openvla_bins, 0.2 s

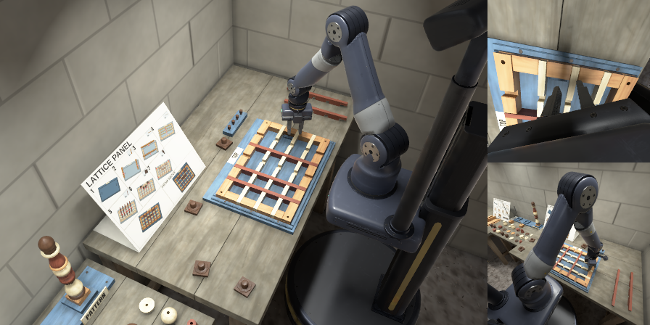R 199 -125 1694, 1 68 73, 100 -3 1, 32. Base. Camera 1227, -1 -68 -73

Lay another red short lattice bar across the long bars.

141 113 141 127 168 172 74 128 128 128
